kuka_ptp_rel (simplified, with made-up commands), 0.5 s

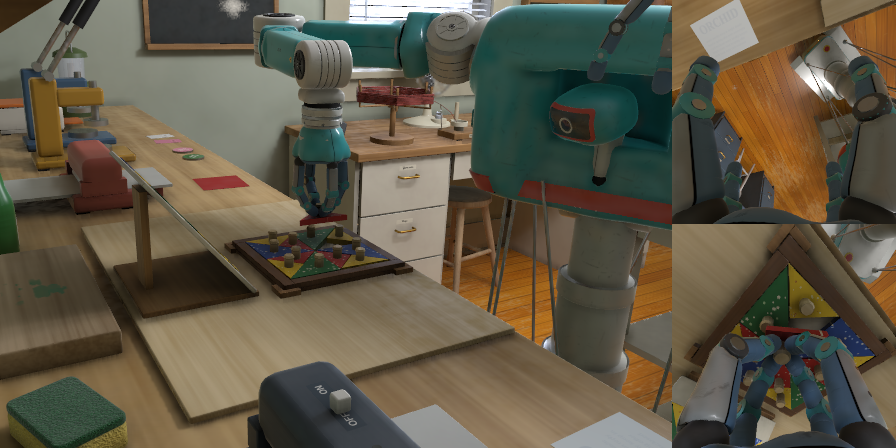R joints 46 84 -47 132 88 -87 -5, 331 -343 76, -1 0 -100, 45 89 0, 8, tips 0 -13 122, 10 0 122, 0 9 122, -11 0 123. L joints 108 50 -67 96 -65 103 -17, 413 127 316, 0 0 -100, 0 -100 0, 126, tips 0 73 123, 73 0 123, 0 -73 123, -73 0 123. Torso joints 463. Base. Camera 1102 227 368, -78 -54 -31, -58 81 3

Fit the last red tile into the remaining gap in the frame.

R: PTP_REL {A1 -0.22, A2 -4.98, A3 -2.79, A4 0.43, A5 -4.77, A6 -0.65, A7 -2.41}
R: GRIP(0.0)
